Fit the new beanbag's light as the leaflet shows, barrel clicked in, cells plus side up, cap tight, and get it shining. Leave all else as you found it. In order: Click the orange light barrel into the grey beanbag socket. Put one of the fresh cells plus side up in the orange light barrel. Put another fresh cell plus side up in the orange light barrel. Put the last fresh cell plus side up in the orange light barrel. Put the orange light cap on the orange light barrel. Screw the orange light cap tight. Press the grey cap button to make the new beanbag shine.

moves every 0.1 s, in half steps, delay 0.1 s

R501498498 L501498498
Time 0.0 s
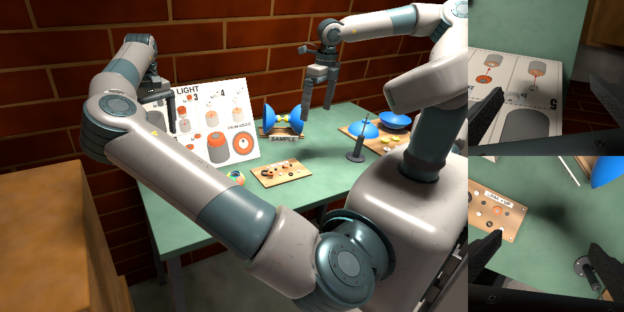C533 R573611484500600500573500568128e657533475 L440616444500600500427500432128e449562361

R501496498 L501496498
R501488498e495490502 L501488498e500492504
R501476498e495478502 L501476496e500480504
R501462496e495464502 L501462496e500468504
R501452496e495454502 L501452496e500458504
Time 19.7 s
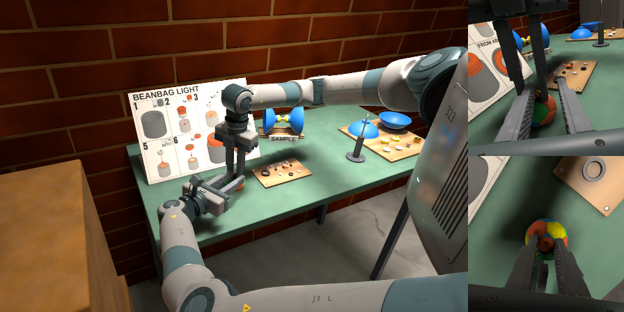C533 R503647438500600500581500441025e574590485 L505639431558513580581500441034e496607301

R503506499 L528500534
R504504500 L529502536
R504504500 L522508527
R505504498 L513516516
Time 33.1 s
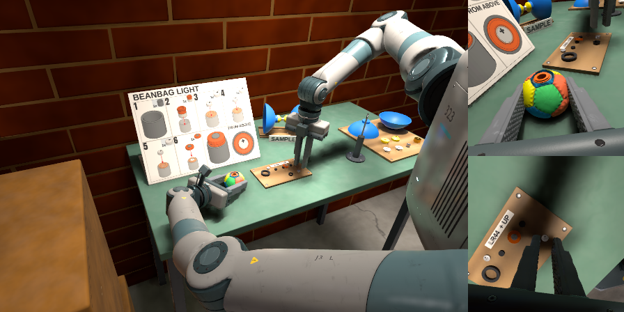C533 R560647457500600500580500440018e626543496 L505651442556531577581500441056e499602316

hold
R501504498
R500516500
R500524500
R500526500
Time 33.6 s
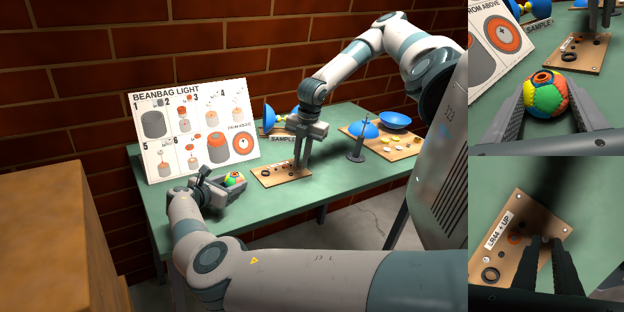C533 R560648457500600500580500440018e625544496 L505651442556531577581500441056e499602316

R501524498
R503520499
R503514499
hold
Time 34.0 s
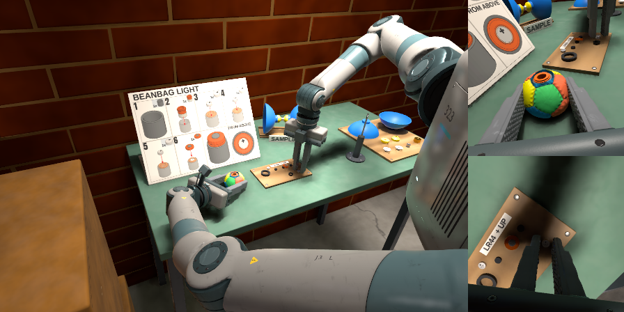C533 R560652457501600500580499440018e624547497 L505651442556531577581500441056e499602316

hold
R501498496500500500491
hold
hold
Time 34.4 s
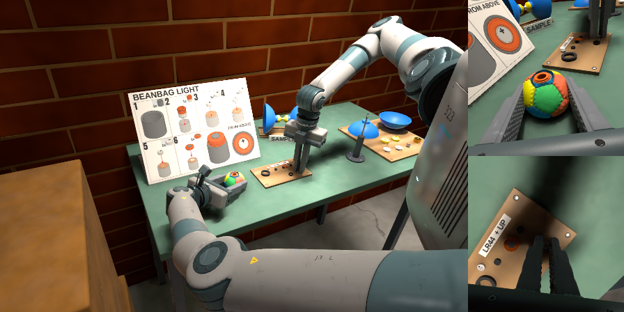C533 R560653457501600500580499440010e624547497 L505651442556531577581500441056e499602316

R501498498
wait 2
R501494498
R499480497
R493460495
R468442488
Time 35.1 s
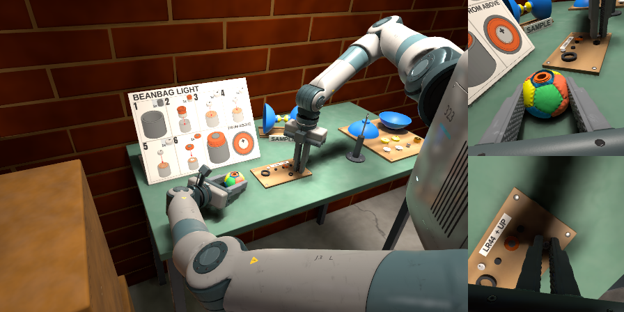C533 R559652457501600500580499440011e624547497 L505651442556531577581500441056e499602316

R441434480
R412436472
R395442467
R384458463500498500500
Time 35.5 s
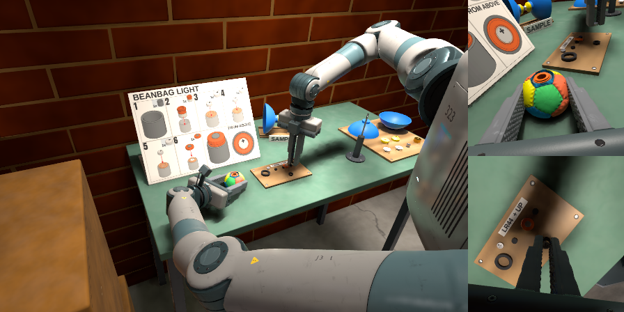C533 R551642455500600500580500440011e620552497 L505651442556531577581500441056e499602316

R378472461
R374486460
R374494460502498501500
R378498461
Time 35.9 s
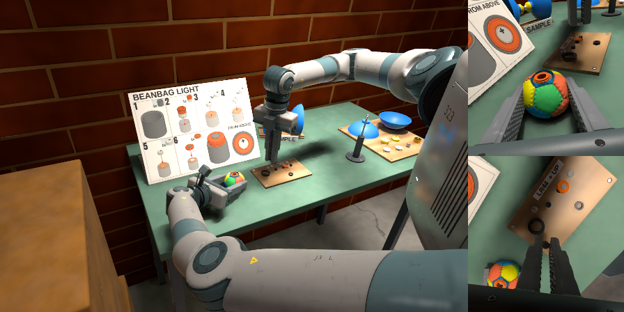C533 R530637448501600499580499441011e600572495 L505651442556531577581500441056e499602316

R385500464
R409500470
R436498478
R464498487
